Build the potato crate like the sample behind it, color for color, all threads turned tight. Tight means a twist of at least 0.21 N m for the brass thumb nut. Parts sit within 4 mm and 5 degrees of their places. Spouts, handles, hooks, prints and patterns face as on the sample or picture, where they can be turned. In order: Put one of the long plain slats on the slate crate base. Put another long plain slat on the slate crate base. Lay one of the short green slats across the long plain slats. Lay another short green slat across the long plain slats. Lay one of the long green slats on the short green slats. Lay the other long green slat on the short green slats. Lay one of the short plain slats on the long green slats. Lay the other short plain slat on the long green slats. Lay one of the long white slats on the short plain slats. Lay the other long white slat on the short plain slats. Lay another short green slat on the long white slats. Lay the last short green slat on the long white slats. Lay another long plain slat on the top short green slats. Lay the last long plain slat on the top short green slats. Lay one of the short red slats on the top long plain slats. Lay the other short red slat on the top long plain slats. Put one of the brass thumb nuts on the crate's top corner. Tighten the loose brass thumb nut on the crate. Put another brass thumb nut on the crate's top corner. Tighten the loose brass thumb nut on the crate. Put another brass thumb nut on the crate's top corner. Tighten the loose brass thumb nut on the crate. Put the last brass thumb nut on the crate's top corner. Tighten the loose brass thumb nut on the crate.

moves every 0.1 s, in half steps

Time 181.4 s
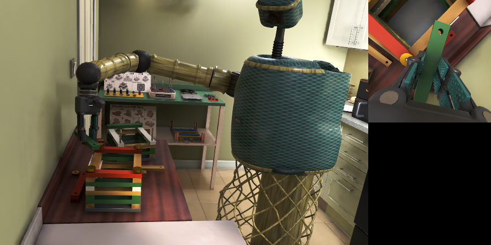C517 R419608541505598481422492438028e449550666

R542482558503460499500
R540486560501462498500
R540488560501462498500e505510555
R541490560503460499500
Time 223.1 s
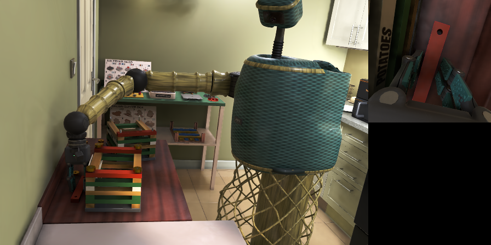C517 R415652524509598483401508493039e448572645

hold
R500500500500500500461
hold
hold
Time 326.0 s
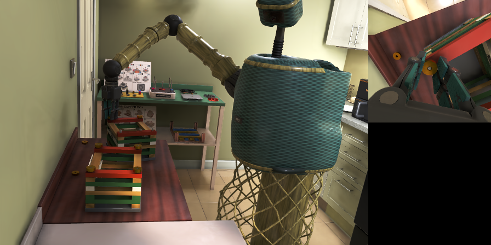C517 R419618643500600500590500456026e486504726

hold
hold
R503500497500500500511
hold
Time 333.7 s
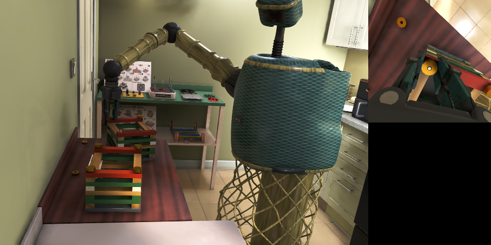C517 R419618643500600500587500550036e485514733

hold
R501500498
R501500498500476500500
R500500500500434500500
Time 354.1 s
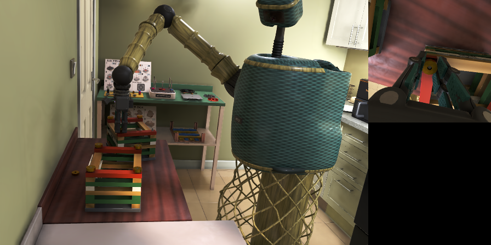C517 R439616595500600500485500599025e475494690

R501500498500604500500
R501500498500604500500
R501500498500604500500
R501502498500604500500
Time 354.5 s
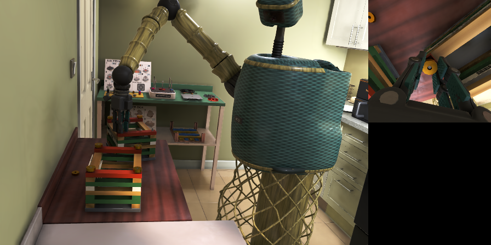C517 R439616595500600500560500580025e480484680

R501502498500606500500e532454437
R501502498500604500500
R501502498500604500500
R501502498500576500500
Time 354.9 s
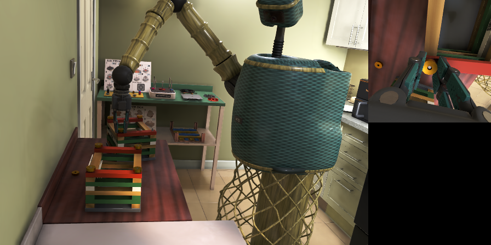C517 R439616595500600500599500515025e487474666

R501502498500534500500
hold
hold
R501502498500498500512
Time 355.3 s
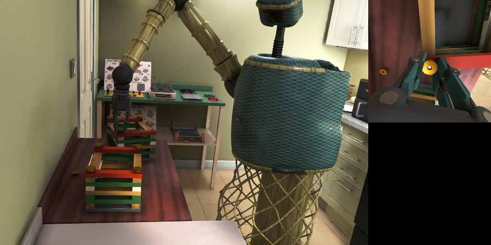C517 R439616595500600500600500507025e489472663

hold
hold
hold
R503498499500490500500
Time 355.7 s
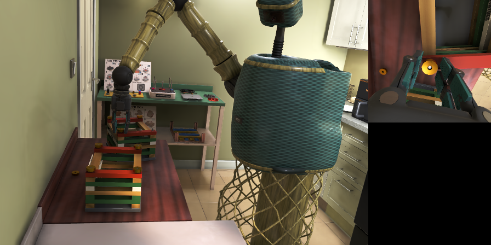C517 R439617595500600500600500509037e489473663

R501498498500452500500e485516529
R500500500500414500500
R499500502500398500500
R499500502500396500500
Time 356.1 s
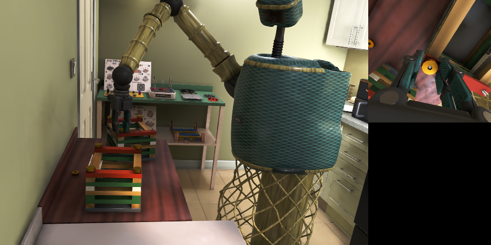C517 R439616595500600500575500566037e483479673

R501500498500396500500
R501500498500396500500
R500500500500396500500
R502500501500396500500e478544543
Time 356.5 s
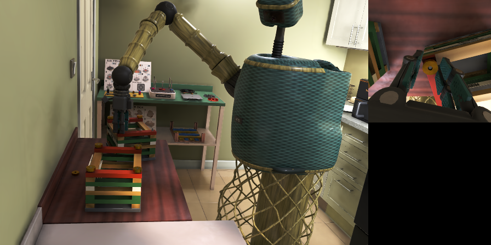C517 R439616595500600500505500600037e477490686

R500500500500396500500
R501500498500396500500
R501498498500396500500
R502500501500396500500
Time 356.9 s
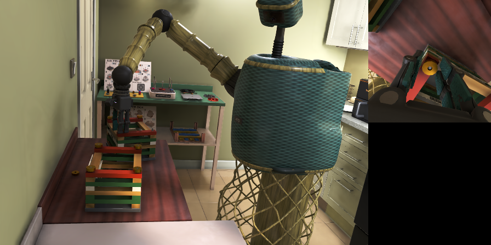C517 R439616595500600500432500573037e472499694

R500500500500396500500
R500500500500396500500
R501500498500396500500
R501500498498396499500
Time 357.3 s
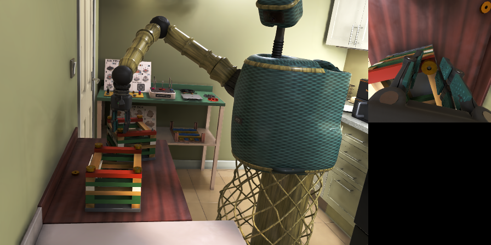C517 R439616595500600500400500502037e469508699

R502500501500396500500
R500500500500396500500
R501500498500396500500
R501500498500396500500
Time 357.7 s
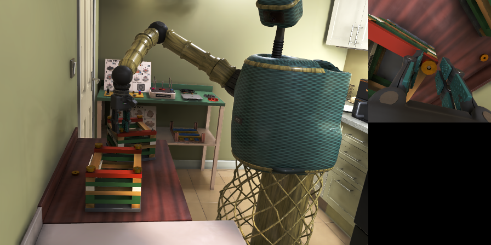C517 R439616595500600500428500430037e467515703

R502500501500396500500
R500500500500396500500
R500500500500396500500
R501500498500406500500
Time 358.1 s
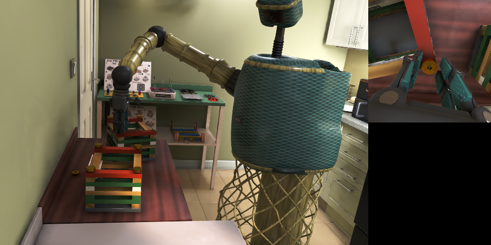C517 R439616595500600500489500401037e466520706

R503500499500444500500
R501500498500482500500
R501498498
R501498498500500500463
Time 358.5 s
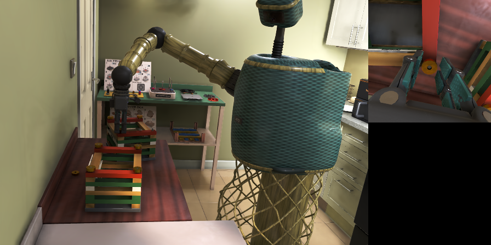C517 R439617595500600500515500401037e465522706

hold
hold
R501500498
R501500498500510500500
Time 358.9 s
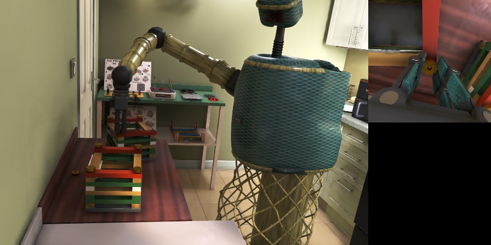C517 R439617595501600500514500401025e465522706

R501500498500548500500
R501500498500586500500
R501500498500602500500
R501500498500604500500
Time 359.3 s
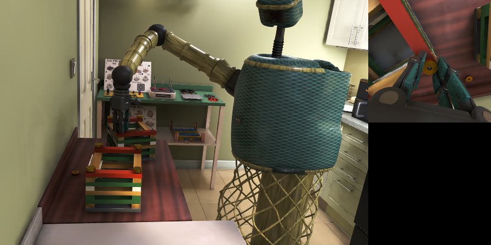C517 R439617595500600500452500412025e466518705

R501500498500604500500
R501500498500604500500
R501500498500604500500
R501500498500606500500
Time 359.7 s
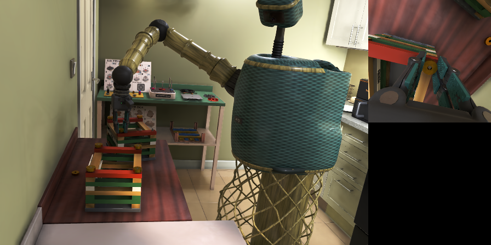C517 R439617595500600500404500473025e468512702

R501500498501606498500
R501500498501604498500
R501500498500604500500
R501500498500604500500
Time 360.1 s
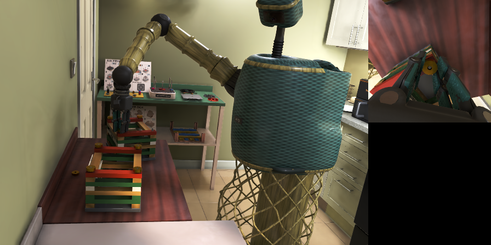C517 R439617595500600500413500550025e470505698

R501500498501604498500
R501500498500604500500
R501500498500604500500
R501500498500604500500
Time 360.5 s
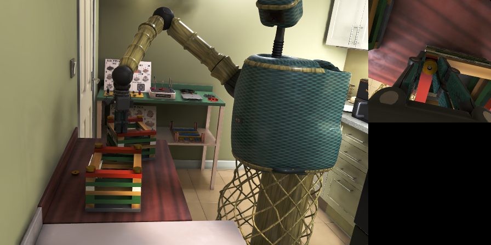C517 R439617595500600500465500594025e474496692

R501500498500604500500
R501500498500606500500e524452453
R501502498500606500500
R501502498500604500500
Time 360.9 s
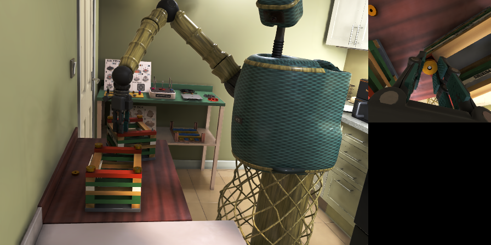C517 R439617595500600500552500585025e479486682

R501502498500604500500
R501502498500604500500e533452435
R501502498501604498500
R501502498501596498500
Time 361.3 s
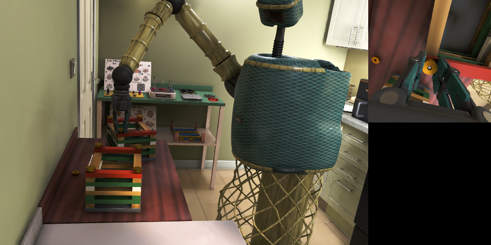C517 R439617595500600499597500523025e485476669

R501502498502556501500
hold
hold
R501502498500500500512
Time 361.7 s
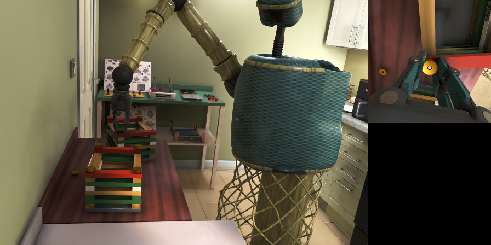C517 R439617595500600500600500507025e488473664

hold
hold
hold
R502498501500498500500
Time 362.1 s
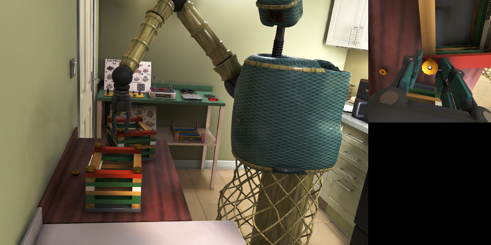C517 R439617595500600500600500507037e488473664

R502498501500472500500
R501500498500430500500
R500500500500402500500
R499500502500396500500
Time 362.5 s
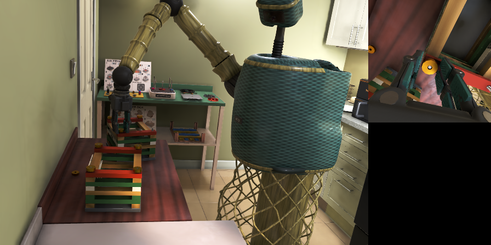C517 R439617595500600500581500559037e483479673

R500500500500396500500
R501500498500396500500
R501500498500396500500e474544548
R500500500500396500500
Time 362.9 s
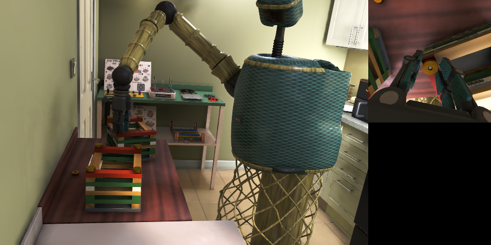C517 R439617595500600500514500599037e477489685

R500500500500396500500
R500500500500396500500
R501500498500396500500
R501500498500396500500
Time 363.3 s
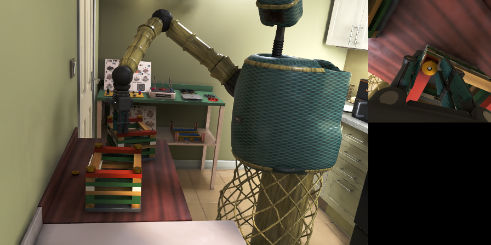C517 R439617595500600500439499579037e472499693

R502500501500396500500
R502498501500396500500
R501500498500396500500
R501500498500396500500
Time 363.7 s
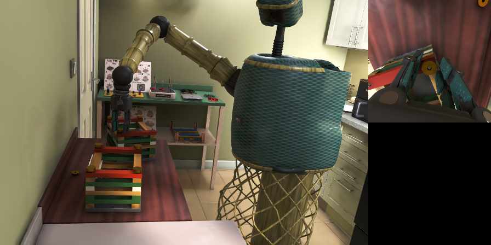C517 R439617595500600500401500513037e469507699

R500500500500396500500
R500500500500396500500
R502500501500396500500
R501500498500396500500
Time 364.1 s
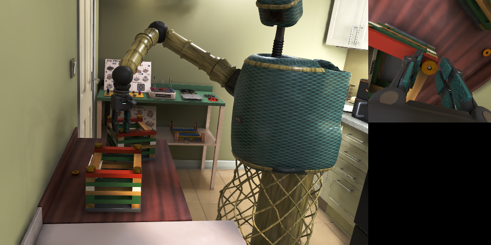C517 R439617595500600500422500438037e467514703

R501500498500396500500
R501498498500396500500
R500500500500396500500
R500500500500396500500
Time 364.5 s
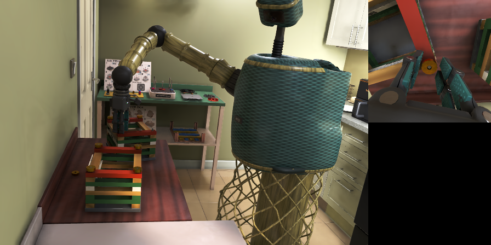C517 R439617595500600500480500402037e466520706

R503500499500424500500
R501500498500466500500
hold
R501500498500500500463
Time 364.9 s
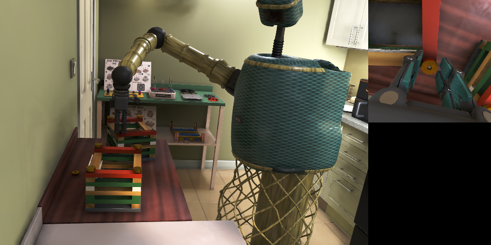C517 R439617595500600500515500401037e465522706

hold
hold
R501498498
hold
R501498498500528500500
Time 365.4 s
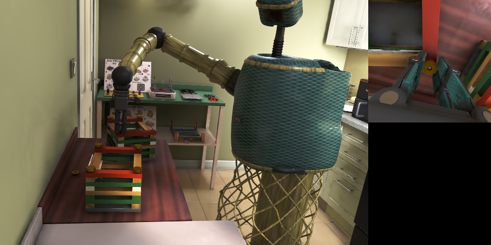C517 R439617595500600500515500401025e465522706

R501498498500570500500
R501498498500598500500
R501498498500604500500
R501498498500604500500
